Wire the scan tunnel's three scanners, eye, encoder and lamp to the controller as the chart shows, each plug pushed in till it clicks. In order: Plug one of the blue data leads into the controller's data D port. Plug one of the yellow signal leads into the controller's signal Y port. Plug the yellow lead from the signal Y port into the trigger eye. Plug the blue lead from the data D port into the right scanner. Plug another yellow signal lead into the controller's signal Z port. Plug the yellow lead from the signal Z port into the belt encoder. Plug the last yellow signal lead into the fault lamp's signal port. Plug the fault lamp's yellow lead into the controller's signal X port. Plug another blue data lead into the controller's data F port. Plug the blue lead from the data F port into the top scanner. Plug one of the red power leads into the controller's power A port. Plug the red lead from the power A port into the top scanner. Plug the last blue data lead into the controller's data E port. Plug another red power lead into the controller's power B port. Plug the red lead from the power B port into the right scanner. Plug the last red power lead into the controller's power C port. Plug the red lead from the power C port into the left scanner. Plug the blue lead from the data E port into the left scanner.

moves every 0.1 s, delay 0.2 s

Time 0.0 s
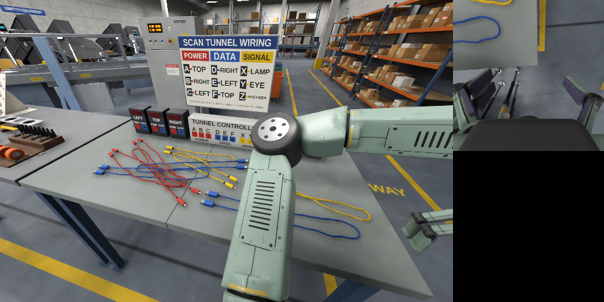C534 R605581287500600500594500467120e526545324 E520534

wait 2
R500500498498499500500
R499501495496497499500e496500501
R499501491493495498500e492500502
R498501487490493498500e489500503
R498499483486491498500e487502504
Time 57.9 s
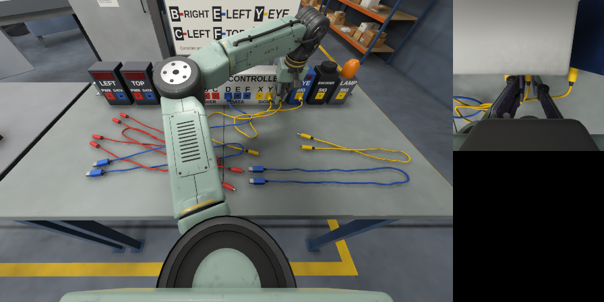C552 R552593390500597523600500501015e475549331 E500552

hold
hold
R500496498
R500484494
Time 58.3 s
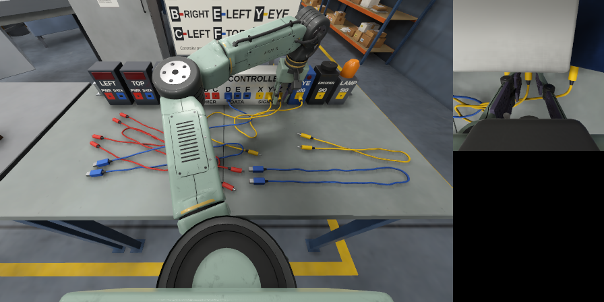C552 R552593390500597523600500501028e475549331 E500552

R498471487500503500500
R494461479499510500500e490483490
R488461473499520500500e481484487
R483466467498531500500e471492485
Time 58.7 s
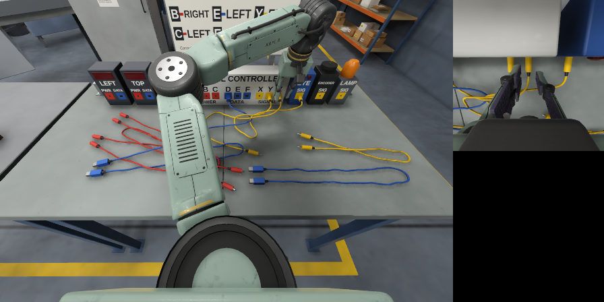C552 R551583385501597522600500495028e473544329 E500552

R478474461498540501500e465502486
R475484457497544501500e463510487
R475491456497545502500e465516488
R475497456498545502500e468517488
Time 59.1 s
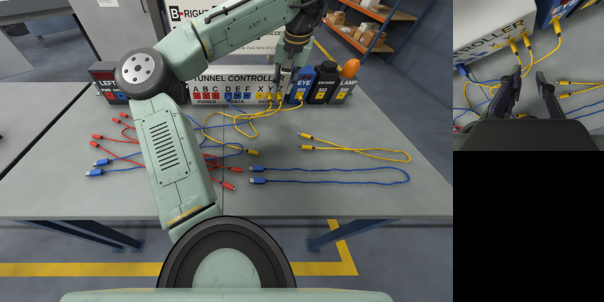C552 R543572370511598518585500447028e460544323 E500552

R475502456498545502500e468510483
R475508456498546502500e468505479
R475515456498546503500e470507479
R478523459498544503500e473508480
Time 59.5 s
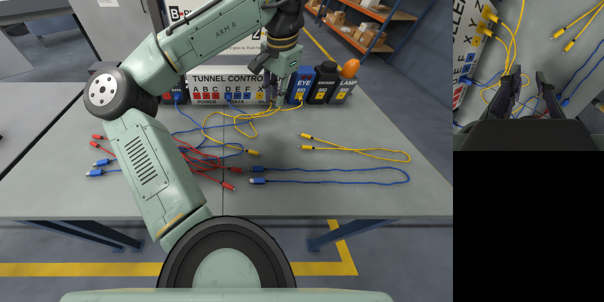C552 R533572352516598508537501407028e446548316 E500552

R480530463498541503500e476511482
R484533470499531502500e478509482
R487533477499521501500e482510485
R491525484e487511490
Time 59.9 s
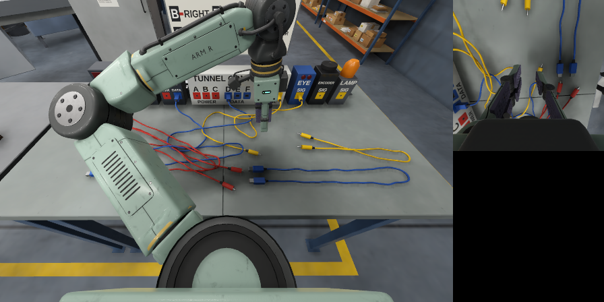C552 R525583337514599498482501402028e436552308 E500552

R495517490499503500500e492509494
R498508495
hold
hold
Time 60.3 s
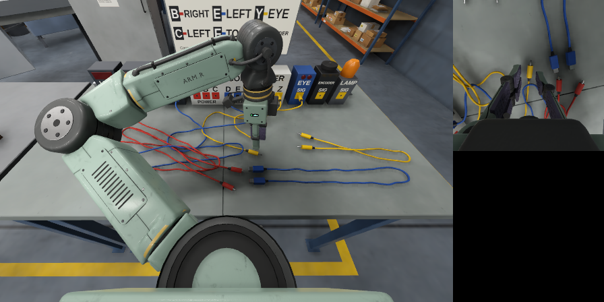C552 R522591332513599497473500404028e432555305 E500552

R495511502500504500500
R490521502500508500500
R490526502499507500500
R494522501500504500500
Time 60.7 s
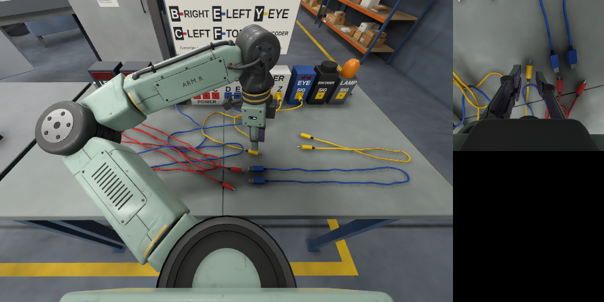C552 R520595332513599496468500405028e431559304 E500552

R498516500
R499509500
R500504500
hold
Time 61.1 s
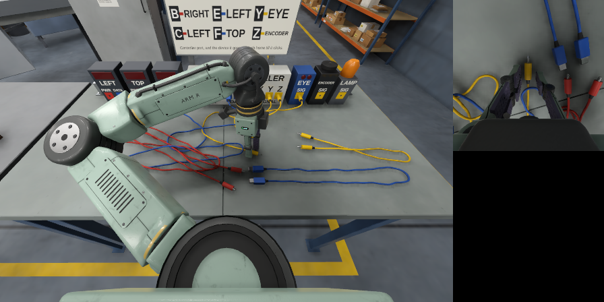C552 R519602332513599495465500406028e429564304 E500552

hold
R500500500500500500472
hold
hold
hold
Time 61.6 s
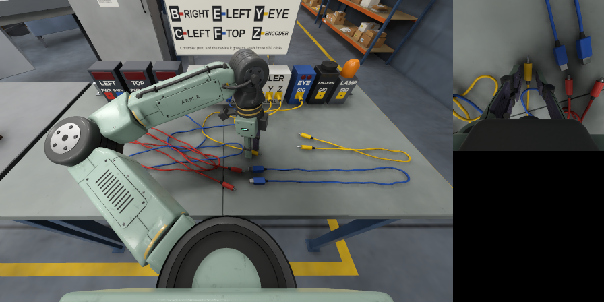C552 R519602332513599495465500406027e429564304 E500552

hold
hold
hold
hold
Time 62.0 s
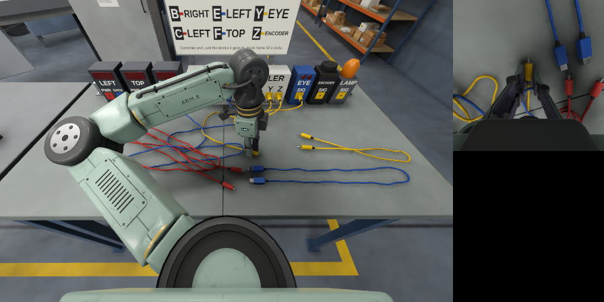C552 R519602332513599495465500406013e429564304 E500552

R500497500e500495499
R500486500e502488499
R500471500500498500500e504482500
R500455500500493500500e506474499
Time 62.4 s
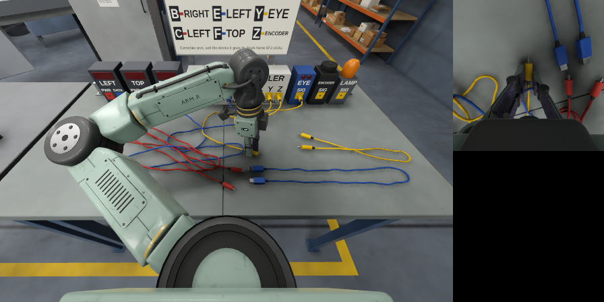C552 R519601332513599495465500406012e429563303 E500552

R503444502500487500500e509464498
R516447509499478500500e518456502
R531455518499470500500e529452509
R545472526500466500500e539460519
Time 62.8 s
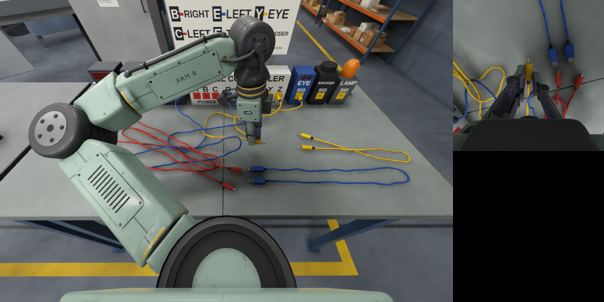C552 R519582333514599497478500403012e433549303 E500552

R552487531501464500500e545478530
R557496534501463500500e551494539
R557500534501463499500e554504540
R558501534501463499500e556499532
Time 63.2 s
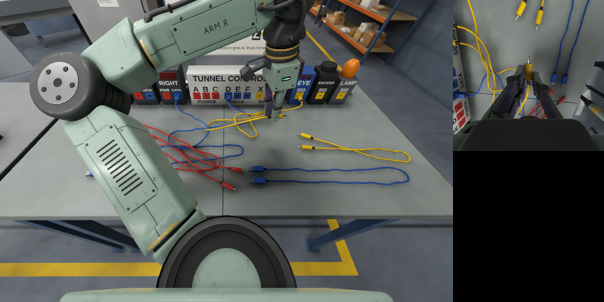C552 R538572344513599503526499403012e452538315 E500552

R557502534501463499500e559501528
R557504534501463500500e562499522
R558508535501463500500e564497516
R557511534502463500500e566504514
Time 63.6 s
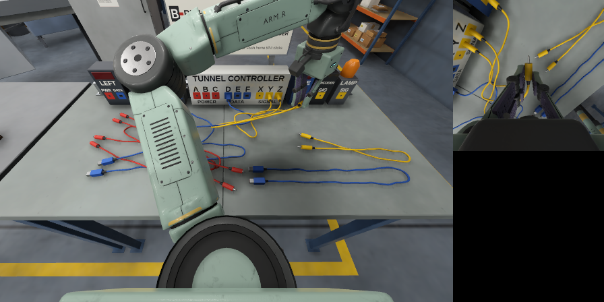C552 R561572358510599509571499429012e477538327 E500552

R555515533502464499500e566512512
R550525531502466499500
R543531530502470500500
R530533525502478500500
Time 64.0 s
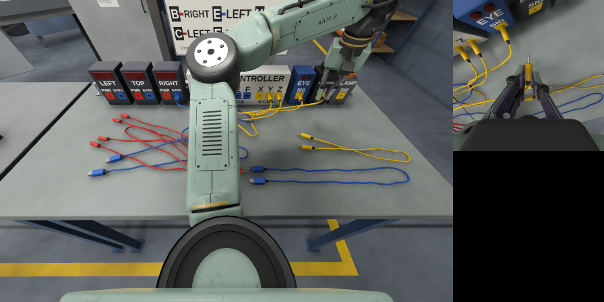C552 R583577372503599512596500473012e504541331 E500552

R517532521501487499500
R507525515501494499500
R502517509
R501508505
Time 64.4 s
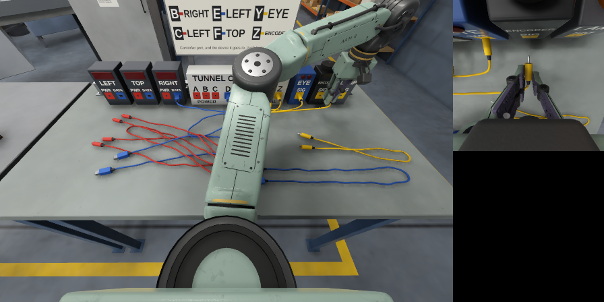C552 R594589381500599513600500500012e516548333 E500552

R500504504
hold
hold
hold
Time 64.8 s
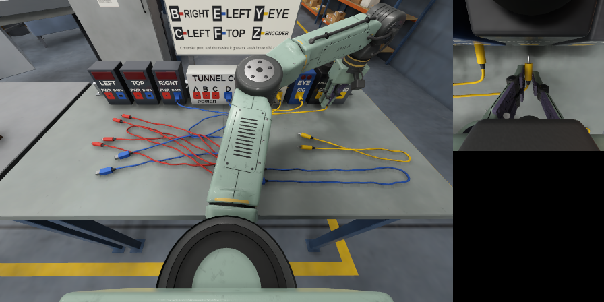C552 R594592384500599514600500501012e516549333 E500552

R501500504
R501500508
R501501510
R501500510
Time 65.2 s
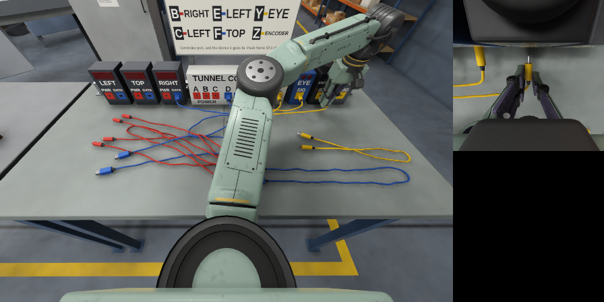C552 R594593385500599513600500501012e518549333 E500552

R501500511e506498497
R500500513501500500500
R500500516504500499500
R501500515506500499500
